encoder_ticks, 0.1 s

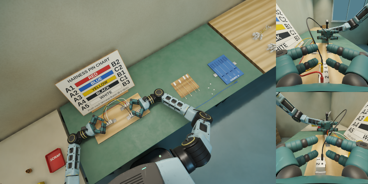R joints 18 41 -34 86 143 -69 -11, 446 -92 97, 1 100 8, 100 -1 0, 14, tips 19 -15 109, 19 15 109, -19 16 109, -19 -16 109. L joints 27 35 -40 76 143 -69 -11, 481 67 97, 0 -100 8, -100 0 0, 16, tips 19 17 109, 19 -16 109, -19 -16 109, -19 17 109. Torso joints 637. Base. Camera 125 -95 1056, 39 -11 -92, -51 -85 -12
2251,2517,1661,3022,3673,1266,1918,14,19,-15,109,19,15,109,-19,16,109,-19,-16,109,2361,2451,1591,2912,3671,1259,1918,16,19,17,109,19,-16,109,-19,-16,109,-19,17,109,637,0,0,2048

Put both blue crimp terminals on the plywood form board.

2246,2636,1680,3106,3683,1281,1970,14,19,-15,109,19,15,109,-19,16,109,-19,-16,109,2364,2568,1601,3008,3668,1271,1984,16,19,16,110,19,-17,109,-19,-16,109,-19,16,109,637,0,0,2048
